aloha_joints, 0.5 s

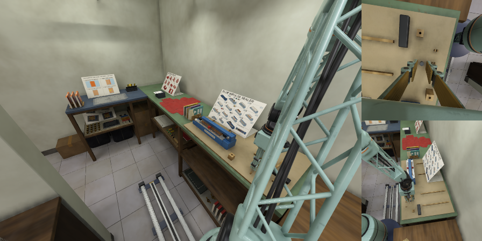R joints 68 21 137 0 22 -68, 214 -460 55, 0 0 -100, 0 100 0, 31. Torso joints 46. Base. Camera 56 162 648, 72 -45 -53, -53 -85 0
[1.191, 0.372, 2.390, 0.001, 0.379, -1.191, 0.18, 0.046, 0.000, 0.000, 0.000]

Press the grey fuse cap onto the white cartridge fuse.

[1.191, 0.400, 2.400, 0.001, 0.339, -1.191, 0.18, 0.046, 0.000, 0.000, 0.000]
